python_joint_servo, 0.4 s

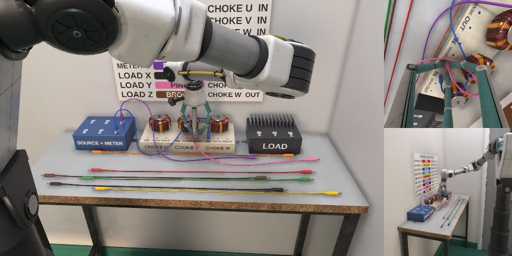R joints 32 64 -54 106 54 -73 52, 526 -416 67, 18 -4 -98, 96 -21 18, 19, tips 0 -17 199, 13 8 199, -13 8 199. Torso joints 541. Base. Camera -383 -293 616, 86 -10 -50, -14 -99 -3
arm.servo_j([0.560, 1.114, -0.945, 1.856, 0.950, -1.268, 0.902])
arm.gripper.move(0.019)
arm.move_thumb(0.000, -0.017, 0.199)
arm.move_index(0.013, 0.008, 0.199)
arm.move_middle(-0.013, 0.008, 0.199)
torso.move(0.541)
base.move(0.000, 0.000, 0.000)

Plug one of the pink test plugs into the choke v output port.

arm.servo_j([0.586, 1.198, -0.897, 1.990, 1.020, -1.347, 0.938])
arm.gripper.move(0.029)
arm.move_thumb(0.000, -0.020, 0.200)
arm.move_index(0.017, 0.010, 0.200)
arm.move_middle(-0.021, 0.011, 0.200)
